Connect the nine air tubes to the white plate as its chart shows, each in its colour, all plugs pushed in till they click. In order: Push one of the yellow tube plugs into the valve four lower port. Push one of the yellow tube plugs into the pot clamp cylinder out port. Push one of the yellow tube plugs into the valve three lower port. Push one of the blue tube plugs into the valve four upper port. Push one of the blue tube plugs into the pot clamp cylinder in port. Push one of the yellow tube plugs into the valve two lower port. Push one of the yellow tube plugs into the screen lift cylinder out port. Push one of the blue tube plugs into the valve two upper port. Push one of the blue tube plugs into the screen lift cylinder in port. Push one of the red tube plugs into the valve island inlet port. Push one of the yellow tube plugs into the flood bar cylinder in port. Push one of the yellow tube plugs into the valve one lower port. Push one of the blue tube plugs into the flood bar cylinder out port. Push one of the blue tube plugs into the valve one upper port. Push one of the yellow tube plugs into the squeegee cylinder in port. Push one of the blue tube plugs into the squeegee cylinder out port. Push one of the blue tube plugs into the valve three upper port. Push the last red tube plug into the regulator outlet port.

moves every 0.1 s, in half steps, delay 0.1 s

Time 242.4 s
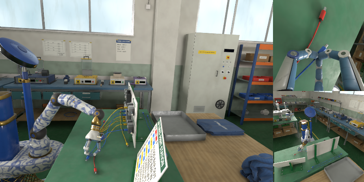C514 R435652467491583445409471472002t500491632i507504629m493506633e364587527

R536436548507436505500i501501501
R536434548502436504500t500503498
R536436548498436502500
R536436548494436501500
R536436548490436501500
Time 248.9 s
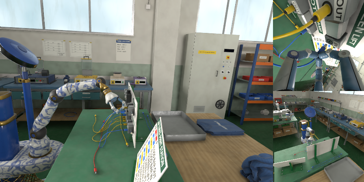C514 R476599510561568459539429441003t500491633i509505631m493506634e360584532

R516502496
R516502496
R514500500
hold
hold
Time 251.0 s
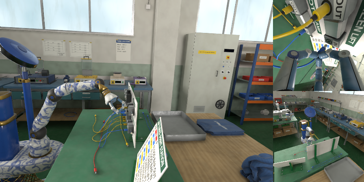C514 R476599509564566460537428441004t500491633i509505630m492506634e357582532

R515498506
R514502498
R514502498
R512500501
hold
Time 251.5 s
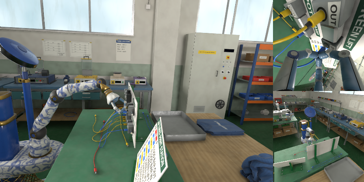C514 R479599511564566462539429442004t500490633i509505630m492506634e361584532

R504500500
hold
hold
R512502501t500504498i499500500
R520502502m506495496
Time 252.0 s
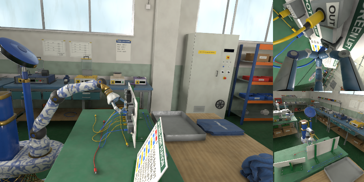C514 R480599511565566462539429442004t500490633i509505630m492506634e362585532

R522504501
R524504501
R522504499
R516504500
R516504500
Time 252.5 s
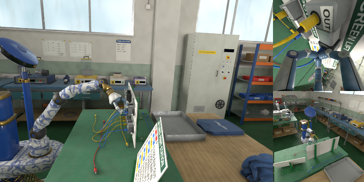C514 R482599511564567462539429442004t500489633i508504630m491505635e367588532

hold
hold
R506504499t500504498i501501501m506497496
R500504498t500499499i505503502m500501497
R496502498t500492500i509505502m494504498
R494502499t500490500i510505502m491505498
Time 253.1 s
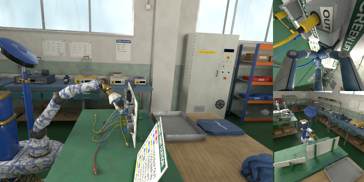C514 R482599511565566462539429442005t500489633i508505631m491505634e366587532

R492500501i510506502m491505500
R494498501i510505503m495503500
Ri509505502
R500502500i507504502
hold
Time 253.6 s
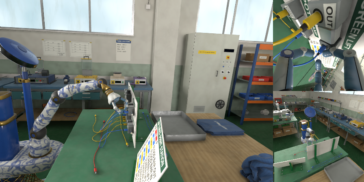C514 R481599510565566462539428442026t500479633i518511632m482510632e363585532

Ri504501502
R498498500
R482480498499494506500i502499502
R460462499500488514500i500499501
R442468523501476526500i497498499
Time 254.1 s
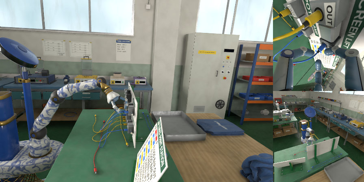C514 R478596510564568464542429443029t500479633i523512634m482511632e363585532

R438494554504464538500i496498498
R441524577505456542500
R444546591507452540500
R447558599510452535500i499500500
R447560599512452533500
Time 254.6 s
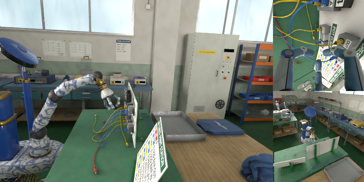C514 R462600528549586487578450464027t500479633i519510632m482511632e359583531

R445562601514450531500
R445562601517448528500
R447562601519446524500
R447562601521446522500e495498489
R447562601524448517500
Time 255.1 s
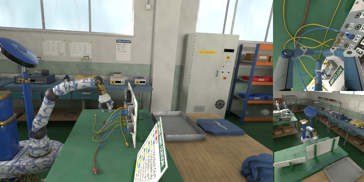C514 R448617556527595516596473501026t500479633i518511633m482511632e354581531

R449564599526450515500
R455568594527450511500
R462576585529452509500
R472586570529458505500
R480590555525464503500
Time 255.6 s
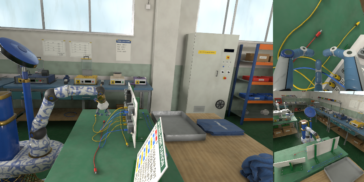C514 R435635581504589545590477538026t500479633i518511633m482511632e355581529

R488580538520472502500
R495564527516480500500
R498540514510488501500
R499522508506494499500
hold
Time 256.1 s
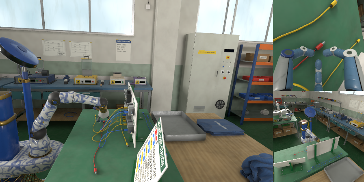C514 R433651589493582556581472551026t500479633i518511633m482511632e362586524

hold
hold
R495516513
R491530523
R490532519t500502499i497498499m503498499
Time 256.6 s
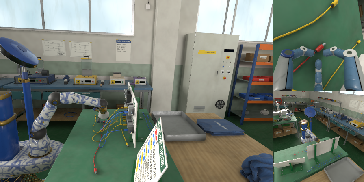C514 R432654591493582557581471551026t500479633i518511633m482511632e363586524

R493526509t500501500i499499500m501499500
R498516504t500502499i497498499m502499499
Rt500499501i500500501m500500501
Rt500498502m499500501
hold
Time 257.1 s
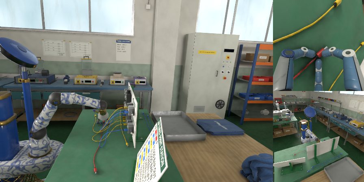C514 R431657593493582556581472551022t500482631i516509632m484510632e364586525

R502512504502500500500t500501502i497499500m501499501
Rt500504502i495497500m503497501
Rt500504501
Rt500505501i495497500m504496500
Rt500504500i499500500m504497500
R500510502t500504500m504497500
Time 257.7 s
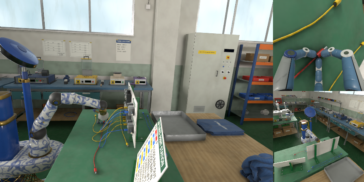C514 R431657593493582556581472551015t500486632i514508633m487508633e364586525

Rt500504500m504497500
R500510502t500501498i496498498m503497497
Rt500502498i494497497m504496496
hold
hold
R502490502498508500500i496498499
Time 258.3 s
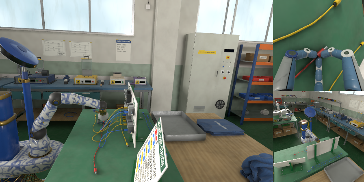C514 R431657593493582557581471551011t500488632i513507631m489507633e363586525

R506468503494518501500
R509450505488536501500t500503498i497498499m504497497
R514446502482554502500t500502499i499500500m502499499
R517448504484562500500t500501500i500500501
R521448506486564498500
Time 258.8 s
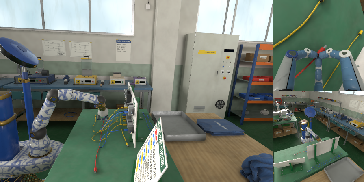C514 R434649593505587550592477531006t500489632i509505630m491506632e356582530

R525452505489566493500t500502500m502498499
R531458506493568491500t500502499i499499500
R537464506499566488500m503497498
R543470507502566486500t500503498i498499499
R549474508506566483500m504497497
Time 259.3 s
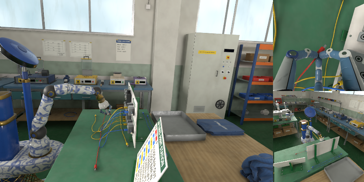C514 R442638594534589530593473475006t500489632i509505631m491506632e348578539

R555478510508564481500
R560482511511562477500
R560486511515558474500
R550488510515548476500
R537492506512534482500
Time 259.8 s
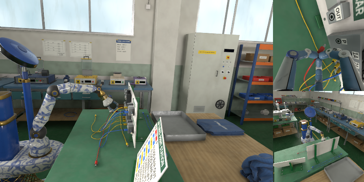C514 R457632596561579510558465426004t500490632i508505630m492506632e350579547

R523496503507520487500
R514500500503512492500t500502499i500500501m502497498
R506500501502506496500
hold
R500500500
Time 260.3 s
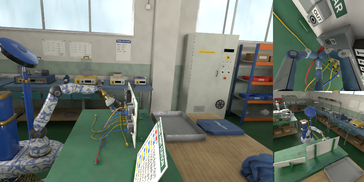C514 R464630597569572503540466415004t500490632i508505630m492506632e352581551

hold
hold
R506498503501504494500
R515498504501508488500
R516502502501506490500
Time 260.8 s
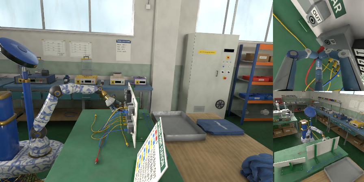C514 R464630597570572503539465415004t500490632i508504631m492506632e352581551

R516506498
R516504496
R514500500
hold
hold
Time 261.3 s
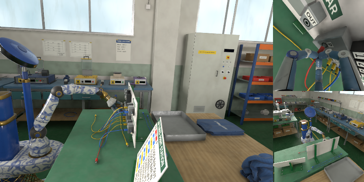C514 R468631597574568501534464413004t500490632i507504630m492506632e354582553

Rm503497498
Rt500503499m504497498
hold
hold
R512500501
R522500499i500499500
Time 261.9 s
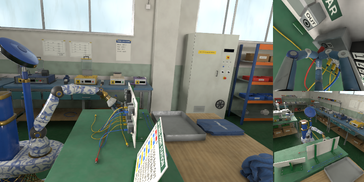C514 R468631597574568501534464413003t500490632i507504630m491506633e354582553

R524502501
R524502499
R522506499
R518504500
hold
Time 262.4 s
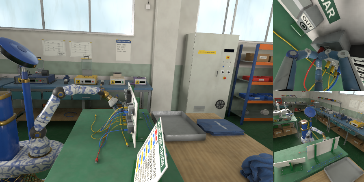C514 R471631598574568501534464413003t500490631i506504629m491506633e356584554

hold
R516506498
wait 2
R508504497t500502500i502501502m504497498
R502502496t500497501i506504503m499500499
R498502496t500491501i510506503m494503499
R494502497t500489502i511507503m492504500
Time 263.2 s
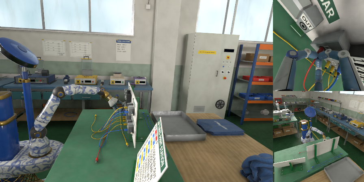C514 R471630598574567501534464413004t500489632i507504630m490506633e356583554

R492502499t500491501i508505502m492504501
R492500499t500496500
Ri502501500m498501500
hold
hold
Rt500501500
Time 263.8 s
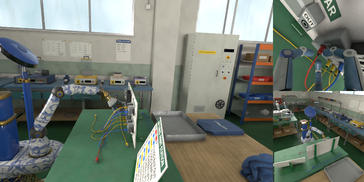C514 R470631597574568501534464413027t500478633i518511633m482510633e354583553

R498496498
R484480498498494502500
R467464496497488506500
R459454493495482509500
R463454494495480509500
R477470497497486506500
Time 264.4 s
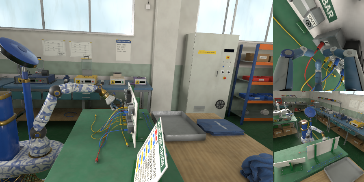C514 R464624597571570505542463417026t500479633i518511633m482510633e350580550

hold
R500500500500500502500
hold
R500498500
B500503500
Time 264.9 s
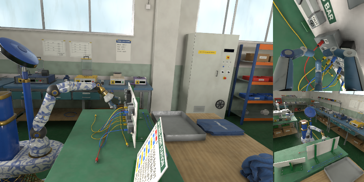C514 R461621596569572508548464420026t500479633i518511633m482510633e348579548

B500510500
B500517500
B500524500
B500530499
B500536499
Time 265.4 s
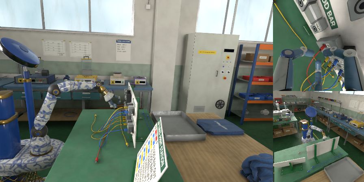C514 R460621603569572508548464420026t500479633i518511633m482510633e348579555

B500541499
B501547499
B501550500
B500553499
B500555499
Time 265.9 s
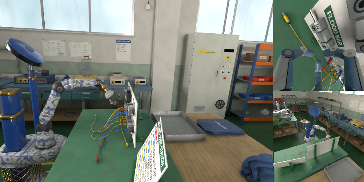C514 R458621625569572508548464420026t500479633i518511633m482510633e345579577

B500556499
B501554499
B501553499
B500552500
B500549500
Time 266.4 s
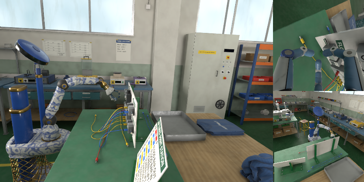C514 R454621653569572508547464420026t500479633i518511633m482510633e342579606

B500545499
B500541499
B500535499
B500528500
B500522500
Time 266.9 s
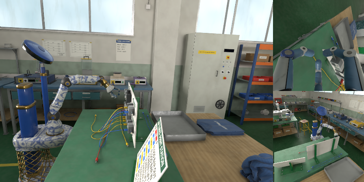C514 R451621676569572507547463420026t500479633i518511633m482510633e339579629

B500515500
B500508500
hold
hold
R500500496500498500500
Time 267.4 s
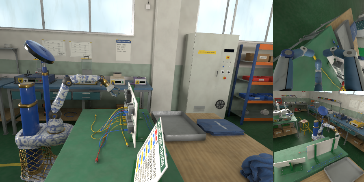C514 R451621683569572508547464420026t500479633i518511633m482510633e338579635

R501506478498488504500
R503512455495474511500
R506520433493460513500
R509528424496452515500
R516538426497448512500
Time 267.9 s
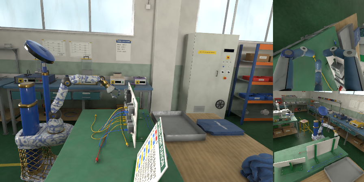C514 R451623675562576517562464430026t500479633i518511633m482510633e338578630

R521550437499444510500
R526560449501444506500
R529566456504444504500
R532572460506444501500
R532572464510448499500
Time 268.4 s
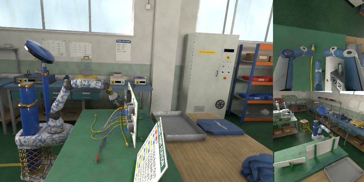C514 R455635661544580540588468465026t500479633i518511633m482510633e350584616

R525560473510458497500
R518544480507470495500
R511526489506480497500
R505514493504490500500
R502506498
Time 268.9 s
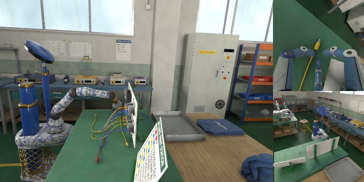C514 R462651653526576560595468500026t500479633i518511633m482510633e365597605

hold
hold
hold
R505514509i499500500
R508528517500502500500t500501500i499499500m501500500
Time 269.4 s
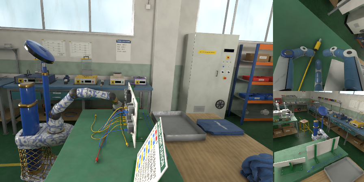C514 R462652653526575561595467501026t500479633i518511633m482510633e365598604

R506530513
R495520505
R486510498
R473506497t500498501m500499500
R457506495t500496502e464472484
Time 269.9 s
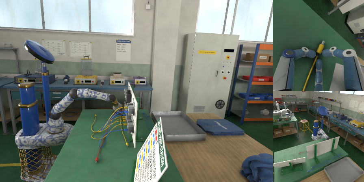C514 R461656655526575560595467500022t500483631i517510633m483511632e366598604

R443506493t500495502e452464481
R437506491e446464486
R441506493t500494503m499498500e451468492
R463506496t500494503e469482496
R486506498500500500500t500493504e490494497
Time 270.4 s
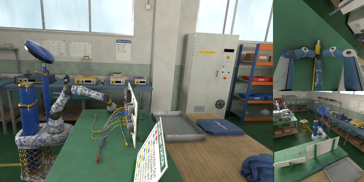C514 R447656654527575560594467499023t500482631i517510633m483511632e354590602

hold
Rt500493504m499498501
hold
Rt500493503
R498504500500498500500t500492503i501501500m498499500
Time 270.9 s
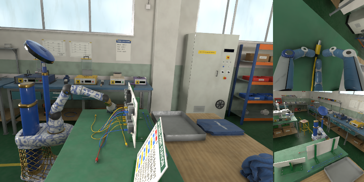C514 R447656653526576560595468500023t500481632i517510633m483510633e353589602

R500490500498492500500t500491503m497499500
R500472502496484498500
R502460504490466499500t500499500m499501500
R504460502486450500500t500505498m501501500
R508470497488440501500
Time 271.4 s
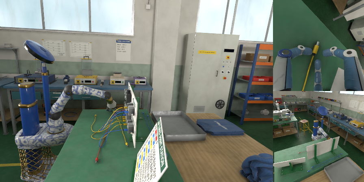C514 R446650654515579559593468519030t500473635i518511633m481509633e355590602

R505482495492440503500t500504498
R505506491496450504500t500502499m501501500
R505526487498462502500
R503524488500476502500
R501514494500488502500
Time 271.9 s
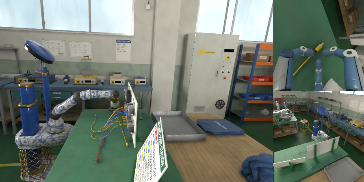C514 R447650651488582556576471558027t500479633i518511633m482511633e373606605

R500506498
R500502500500498500500
hold
hold
R499514512500498500500
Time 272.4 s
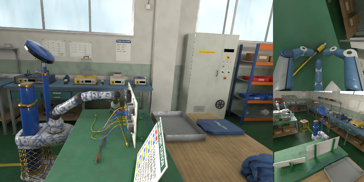C514 R447652651486582556574471561027t500479633i518511633m482511633e375609606

R499528522m501499500
R498532520500498500500t500502499i497498499m503498498
R497526510t500501500i499499500m501499500
R498516504t500501500
hold
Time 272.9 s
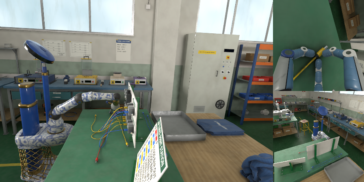C514 R446657654485582556573471562022t500481631i517510632m484510632e376609606

Rm499500500
Rt500498502
Rt500501501i498499500m502498500
Rt500504501i496498500m503497500
hold
Rt500504501i496498500m504497500
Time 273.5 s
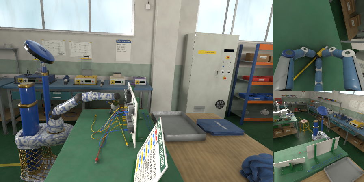C514 R446657654485582555573472562018t500483632i515509633m486509632e376609607

Rt500504501i496498500
R502508502t500504500i500500501m503497500
Rt500504500m504497500
Rt500505500i500501500m499500500
Rm499500500
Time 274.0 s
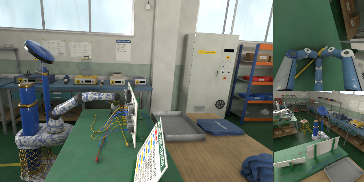C514 R447657654485582556573471562011t500489632i515508632m490507633e376609606

Rt500501499i497499499m502498498
Rt500501498i494496497m505496497
hold
Rt500502498
Ri496498498
hold
R500502502
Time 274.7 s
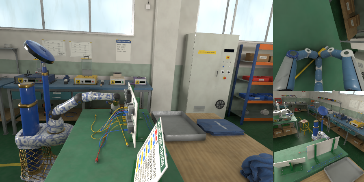C514 R447658654485582556573471562009t500490632i513507631m490507632e376609606

R499486510500502500500i498499500
R494466521502506500500i499499501
R485446546504516498500i498499500
R480438571508526497500i499500500m502498498
R475436583510530499500t500502499
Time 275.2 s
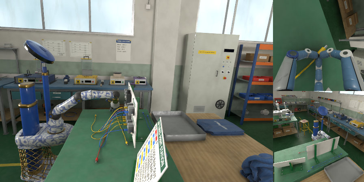C514 R446651659489581557576470557006t500490632i511506631m491506632e373605608

R477436583512532499500i499500500m503497498
R475432583514532498500i499499500
R475428579516530498500
R478422571516530498500
R477414565516532496500t500503499
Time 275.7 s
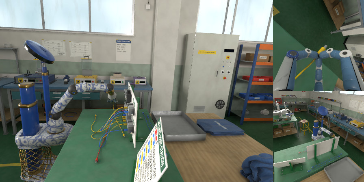C514 R440633682507575566588464531006t500490632i510506631m491506632e359590613

R478406551516532496500
R481400541515530494500
R485396528515528494500m503497498
R486394516515526492500t500502499
R486390504515526492500
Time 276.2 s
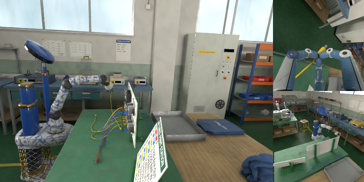C514 R435608695529565570591459500006t500490633i510506631m491506633e343580619

R487390495513524492500
R491392493515524490500
R491392491515522490500
R490392487515522490500i499500500
R492392483515524488500
